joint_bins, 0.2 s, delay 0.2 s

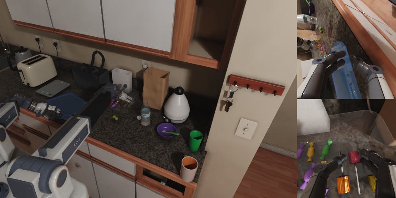R joints -15 82 270 -15 -42 116, 874 2 30, 66 -1 -75, -6 -100 -4, 31, tips 0 -7 145, 12 40 147, -12 41 147. L joints 40 74 22 53 -82 -101, 496 290 41, 49 -63 -61, -42 45 -79, 6, tips 0 13 145, 12 -10 146, -12 -11 146. Torso joints 715. Camera -141 -659 901, 73 35 -58, 44 -90 2

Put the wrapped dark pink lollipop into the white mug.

128 128 128 128 128 128 64 128 128 128 128 128 128 128 128 128 118 136 127 103 130 146 17 128 129 128 128 128 128 128 128 128 128
